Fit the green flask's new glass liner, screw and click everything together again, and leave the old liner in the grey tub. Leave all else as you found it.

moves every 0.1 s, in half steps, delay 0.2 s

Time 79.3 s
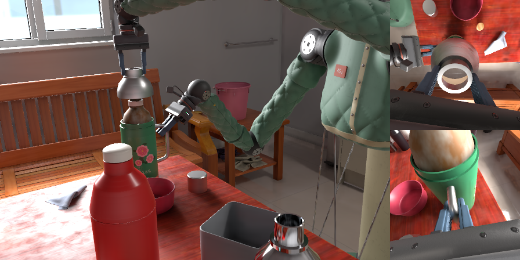C517 R463603578431563464454500589014e563647673 L447547568500600500404500472059e549477492

L578500426501528498500
L581508425501530498500
L581516425500530500500
L577522428500530500500
L577532430499530497500
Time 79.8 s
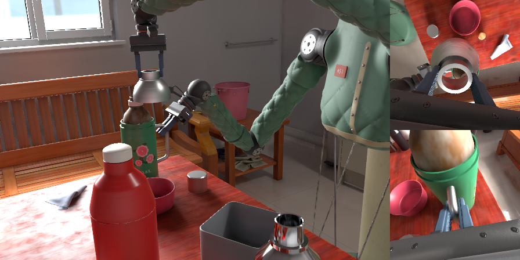C517 R463603578431563464454500589014e563647673 L465548551500600500400500495059e559472468

L575542429499532497500
L571550434500532500500
L568560435500530500500e528534432
L561570443500530500500e521538444
L553578451500530500500
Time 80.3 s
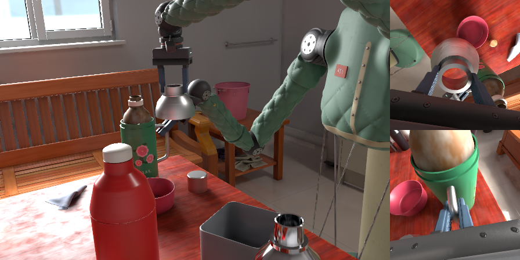C517 R463603578431563464454500589014e563647673 L484558533500600500403500524059e571474444

L546588456500530500500
L539594464501530498500
L531596472500530500500
L527602477498530499500
L520600482500530500500e480564490
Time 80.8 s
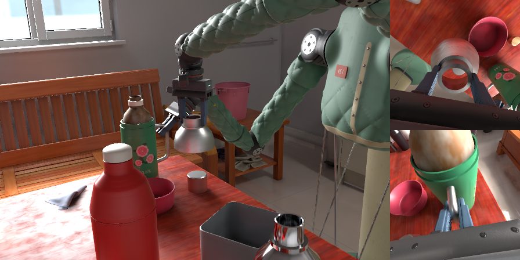C517 R463603578431563464454500589014e563647673 L497580520500600501413500549059e577485430

L516604487500530500500e479562493
L510600491499528502500
L509598495500526500500
L506582496500518500500
L503562497
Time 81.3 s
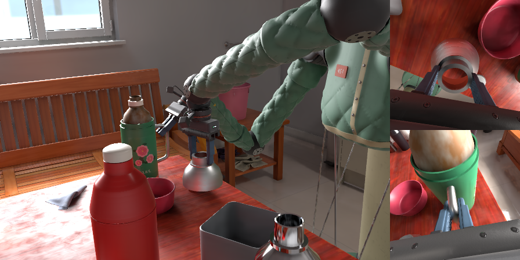C517 R463603578431563464454500589014e564647673 L501609516500600500430500572059e573500426

L503538499
L503524499
L503508499
hold
L503498499
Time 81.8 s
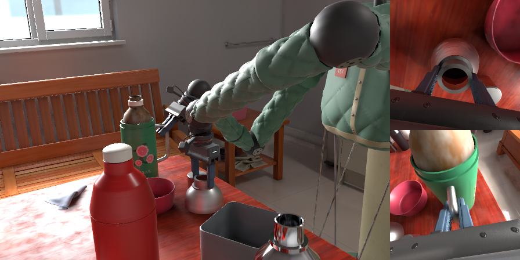C517 R463603578431563464454500589014e564647673 L502625515501600500436500577059e570510427

hold
L502498501500502500525
hold
L503498499
hold
L503494499
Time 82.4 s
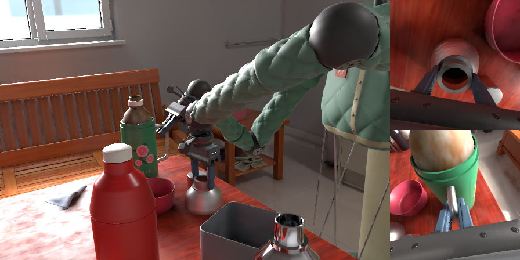C517 R463603578431563464454500589014e564647673 L502625515501600500437500577072e570511427

L500478500e498492504
L497460503499502502500e500480506
L485440515498508506500
L471426529494514510488
L457422541490522513500
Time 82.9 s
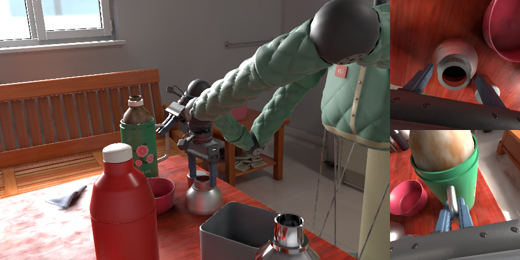C517 R463603578431563464454500589014e564647673 L501621516500600500437500578084e570507427

L449422550489526515500
L445422553491528516500e471462555
L446422551491526516500
L446422551492526518500
L447422554494528519500
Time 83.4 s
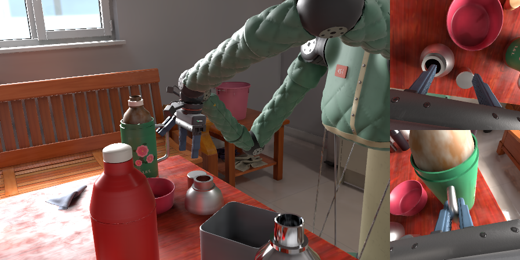C517 R463603578431563464454500589014e564647673 L490602527488599494454500589072e565496438

L446420551494528519500
L445418553494528519500e483474545
L445420553496526520500e486476544
L447420556498526521500e486482540
L447420556498528521500e485490535
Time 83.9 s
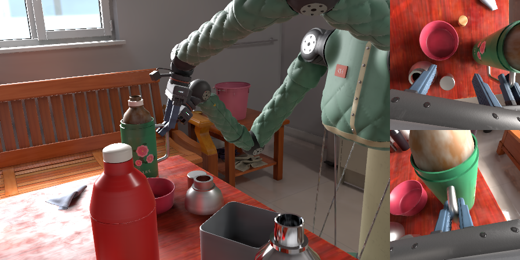C517 R463603578431563464454500589014e564647673 L474581541470595493478500597072e562486449

L445420555498528521500e484494534
L444426557500526520500e482500534
L446438558502526520500e479508535
L448464557503526519500e475524529
L456492549503526519500e473534523
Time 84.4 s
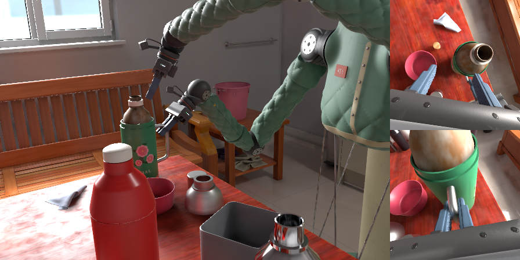C517 R463603578431563464454500589014e563647673 L459561557452588501502501600072e559480459

L468508535503520514500
L480510522502512510500
L494506510501506507500
L501502503
hold
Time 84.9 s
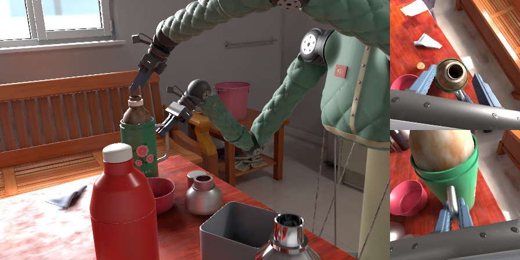C517 R463603578431563464454500589014e563647673 L448559568442581513522500598072e555484464

hold
L500510500
L496526500
L493538501
L491540501
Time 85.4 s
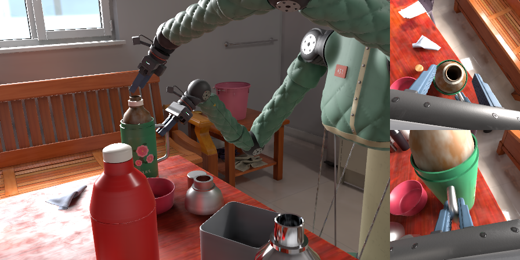C517 R463603578431562464454500589014e563647673 L447560569441580514523500597072e555485464

L496534500
L500522500
L503510499
hold
hold
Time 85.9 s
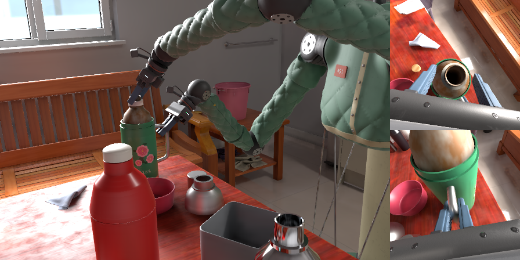C517 R463603578431563464454500589014e563647673 L445570569441580514523500597072e552491465

L503496499500500500476
hold
hold
hold
hold
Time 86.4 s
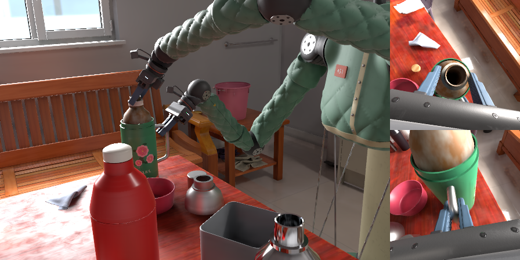C517 R463603578431562464454500589014e563647673 L445570569441580514523500597050e552491465

L504486500
L504474500e498500506
L503466497e500494506
L503464497e500496504
L503464499e498500506
L503472499e495504507
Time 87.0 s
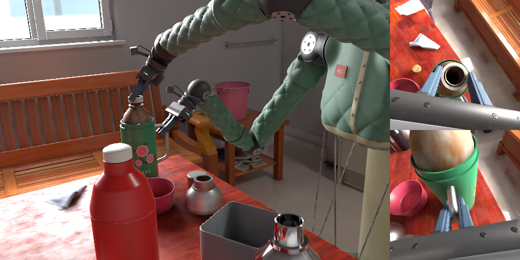C517 R463603578431562464454500589014e563647673 L445567569441580514523500597049e552489465

L503484499e496506505
Le493510506
hold
hold
L513496479500498500500
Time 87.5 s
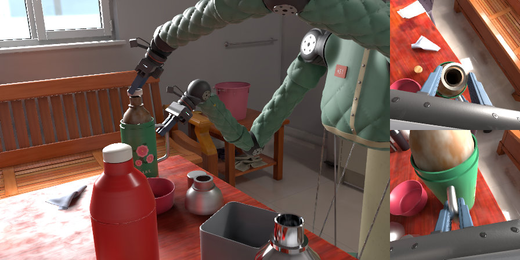C517 R463603578431562464454500589014e563647673 L445561569441580514523500597049e553486465

L522492457500494500500
L534490430502490501500
L544488410502486501500e536490439
L549488397500484500500e545484434
L552488396498484499500e547488433
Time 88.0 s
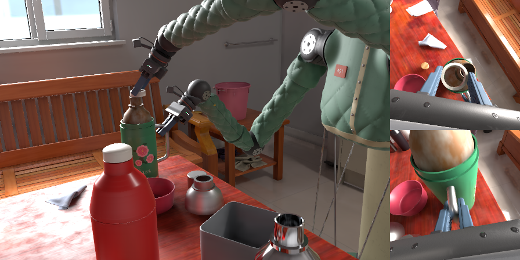C517 R463603578431562464454500589014e563647673 L450561559440580511518500598049e557485458

L551492393498484499500e548494431
L549494397501484498500e549498434
L551494393501484498500e554500432
L551494393500484500500e555502434
L551494393500484500500e557502437
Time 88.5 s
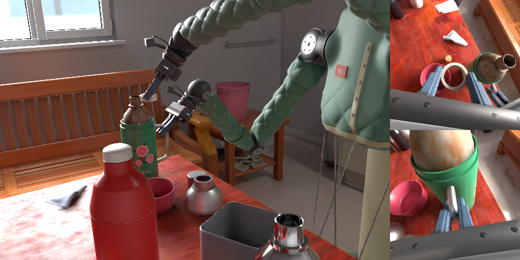C517 R463603578431562464454500589014e564647673 L463559531440580502503500600049e572479438

L553494394500482500500e560504438
L553494394498482499500e561508441
L552494396498484499500e563510442
L551496393500484500500e567508443
L552496391500484500500e569512444
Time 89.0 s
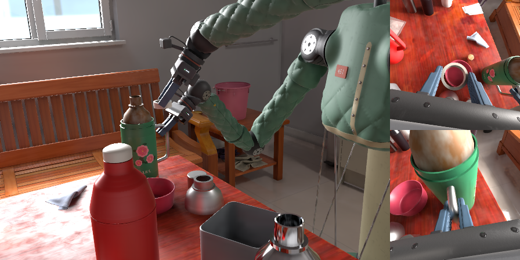C517 R463603578431562464454500589014e563647673 L476558503440580492488500599049e591478420

L553496394501484498500e569514449
L550496395501484498500e567518452
L550494395500484500500e569520455
L553494394498482499500e570522456
L552496396498482499500e571524458
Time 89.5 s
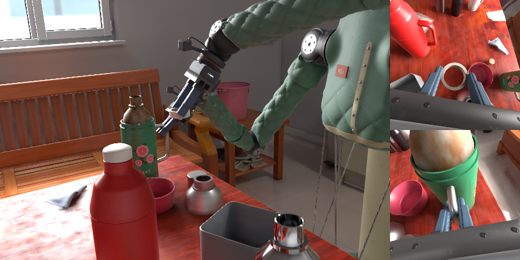C517 R463603578431562464454500589014e564647673 L489557474442580484473499596049e612480405

L552496396500484500500e572524463
L549496397500484500500e570524466
L552496396500484500500e571528469
L551496398498484499500e568530472
L552496396498482499500e567530474
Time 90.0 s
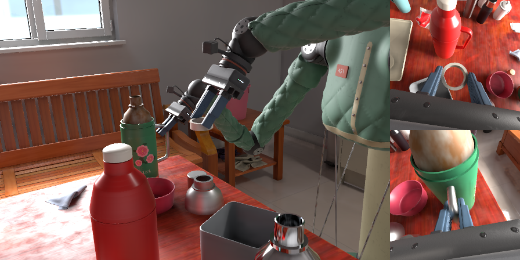C517 R463603578430562464454500589014e564647673 L502557446445580476459499591049e634486393

L550496400500484500500e565548473
L551496398500484500500e566562471
L552496396500484500500e566554477
L551496398498484499500e560534486
L552496396498482499500
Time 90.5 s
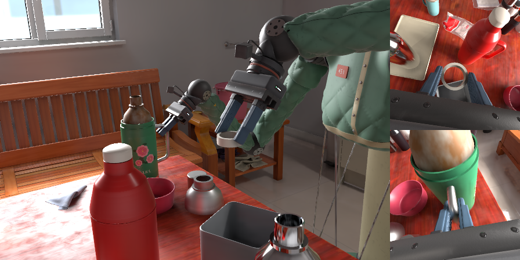C517 R463603578430562465455500589014e564647673 L515557418449580468446499584049e656498385

L550498400500482500500
L551500398500484500500e552532494
L550500400498484499500e547528496
L550500401498484499500e540528497
L546500409500484500500e538524498
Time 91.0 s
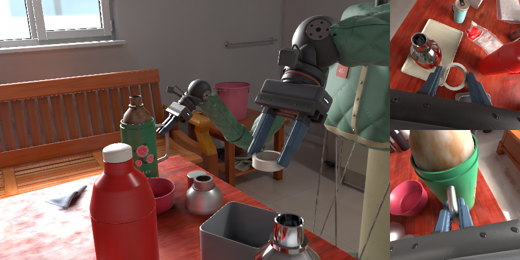C517 R463603577430562464454500589014e564647673 L529557389455580461434499575049e675508382

L537500433499488502500
L525498456497492501500
L512498481498496499500
hold
hold
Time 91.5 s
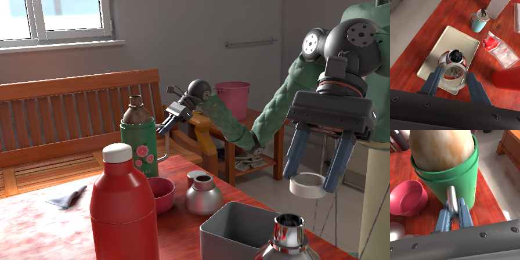C517 R463603577430562464454500589014e564647673 L538558370459580456426500567049e686515381

hold
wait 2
L500494504
L498494506
hold
L500496504
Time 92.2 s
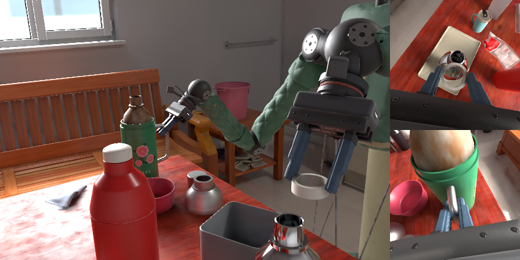C517 R463603577430562464454500589014e564647673 L538558370460580455426500567049e686515381

hold
hold
L492498492496500505500
L480500481490500509500e480512496
L469502470484500513500
L467506465482500516500
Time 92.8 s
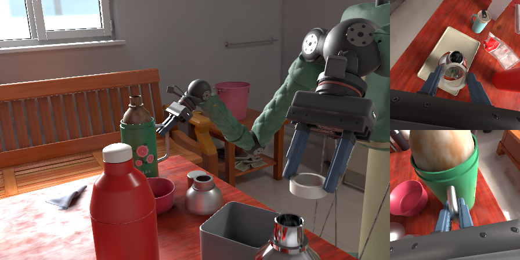C517 R463603577430562464454500589014e564647673 L537558370459579455426500567049e686515381

L474510474485500515500
L488514488489500511500
L496512498
L500512500
L498506499
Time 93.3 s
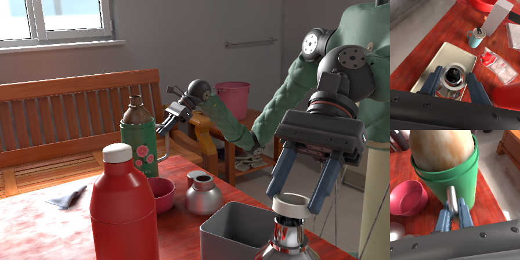C517 R463603577430562464454500589014e564647673 L530562362450567445426500567049e683518381

L496500498
L496496498
L498498499502500496500
L500500500508500490500
L501502503514500486500
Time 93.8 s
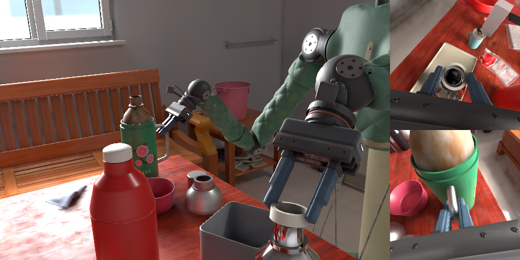C517 R463603577430562464454500589014e564647673 L529564361450567445426500567049e682519381

L501504503517500485500
L501504503516500487500
L502510505510500491500e476486501
L503516503504500495500
L503520503
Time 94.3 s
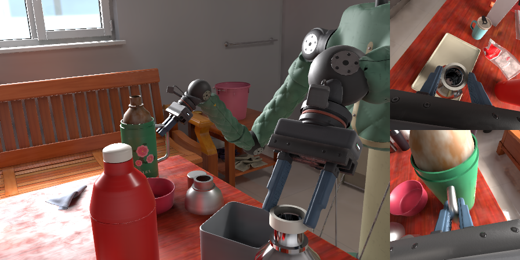C517 R463603577431562464454500589014e564647673 L529566361458578453426500567049e678516381

L501520503
L501512503
hold
hold
L503496503500500500523
